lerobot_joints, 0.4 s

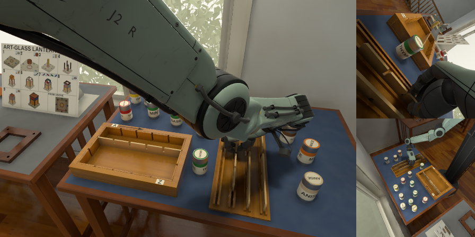R joints 29 34 35 40 -85 -147, 613 -143 46, 34 7 -94, -20 98 0, 5, tips 19 44 149, 31 68 150, 8 68 150, -14 48 80. Torso joints 819. Base. Camera 18 -219 622, 71 36 -61, 43 -90 -3
{"j1.pos": 29.2, "j2.pos": 34.5, "j3.pos": 35.2, "j4.pos": 40.2, "j5.pos": -84.8, "j6.pos": -146.8, "grip.pos": 5, "thumb_x.pos": 19.2, "thumb_y.pos": 43.8, "thumb_z.pos": 148.9, "index_x.pos": 31.0, "index_y.pos": 68.3, "index_z.pos": 150.1, "middle_x.pos": 7.8, "middle_y.pos": 68.0, "middle_z.pos": 150.3, "ring_x.pos": -13.8, "ring_y.pos": 48.1, "ring_z.pos": 79.7, "t1.pos": 819.4, "forward.pos": 0.0, "left.pos": 0.0, "turn_left.pos": 0.0}

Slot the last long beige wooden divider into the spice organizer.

{"j1.pos": 29.2, "j2.pos": 34.7, "j3.pos": 34.3, "j4.pos": 40.2, "j5.pos": -84.3, "j6.pos": -147.1, "grip.pos": 0, "thumb_x.pos": 20.1, "thumb_y.pos": 49.5, "thumb_z.pos": 147.3, "index_x.pos": 30.2, "index_y.pos": 65.2, "index_z.pos": 149.4, "middle_x.pos": 8.0, "middle_y.pos": 63.8, "middle_z.pos": 148.9, "ring_x.pos": -13.7, "ring_y.pos": 48.1, "ring_z.pos": 78.7, "t1.pos": 819.3, "forward.pos": 0.0, "left.pos": 0.0, "turn_left.pos": 0.0}
